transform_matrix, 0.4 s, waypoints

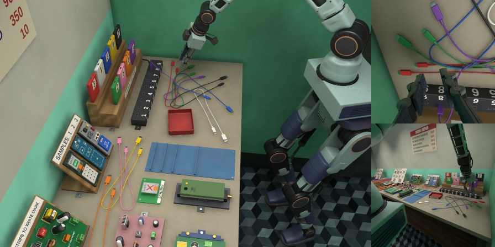R 541 -371 92, 31 -24 -92, 10 97 -22, 28. Base. Camera 774 960 1044, -13 -69 -71, -98 18 0
matrix: -0.946 0.097 0.310 0.541 0.021 0.971 -0.240 -0.371 -0.324 -0.221 -0.920 0.092; gripper: 0.028
base: 0.000 0.000 0.000

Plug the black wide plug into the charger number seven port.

matrix: -0.971 -0.180 -0.157 0.456 -0.135 0.956 -0.259 -0.339 0.197 -0.231 -0.953 0.081; gripper: 0.031
